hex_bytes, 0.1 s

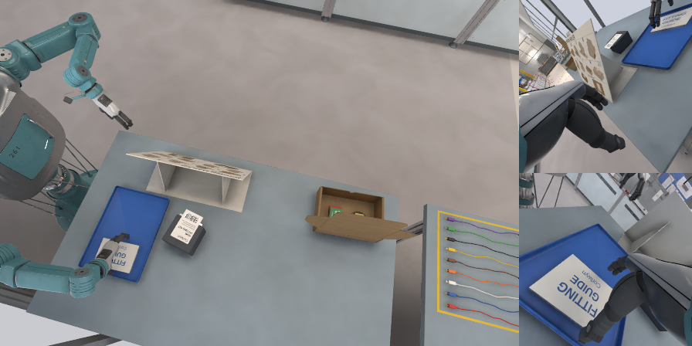R -494 1148 153, 0 100 0, 20 0 98, 96, tips 15 -20 119, 21 113 120, 4 114 121. L -543 1042 670, 0 100 0, -86 0 51, 70, tips 15 -4 125, 21 -89 125, 4 -89 125. Base. Camera 2056, 3 92 40, 100 -3 0

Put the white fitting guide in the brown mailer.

80680388D800800800000800800800800800800800800800800800800800800800447800800800800800800800800800800800800
